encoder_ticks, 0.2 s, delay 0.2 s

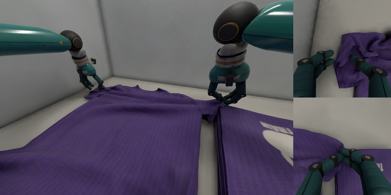R joints 65 38 -52 91 41 -107 158, 541 -208 78, 25 -37 -90, -31 -91 28, 0, tips 0 -5 143, 12 5 145, -12 6 146. L joints 62 48 -41 56 -122 72 -79, 645 388 35, 31 6 -95, -5 -100 -8, 38, tips 0 28 146, 12 -27 146, -12 -27 147. Torso joints 480. Base. Head 10 30. Camera 197 16 259, 85 15 -50, 17 -99 0
2793,2476,1459,3079,2517,826,3851,0,0,-5,143,12,5,145,-12,6,146,2753,2594,1577,2684,662,2868,1151,38,0,28,146,12,-27,146,-12,-27,147,480,0,0,2048,2161,2390

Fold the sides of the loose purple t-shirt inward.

2793,2476,1459,3079,2517,826,3851,0,0,6,138,12,-3,141,-12,-3,141,2747,2588,1574,2676,659,2857,1150,39,0,29,146,12,-27,146,-12,-28,147,480,0,0,2048,2161,2389
